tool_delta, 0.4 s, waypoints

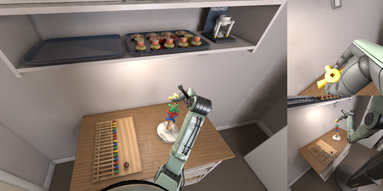R 205 537 556, -46 74 50, 74 0 68, 22, tips 21 27 149, 20 82 150, 8 54 76, -14 51 67. Base. Head -11 43. Camera 948, 0 68 73, 100 0 0

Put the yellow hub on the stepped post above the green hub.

R497500502500500500485t501511498i502490498m500500500r500499501 B500500500
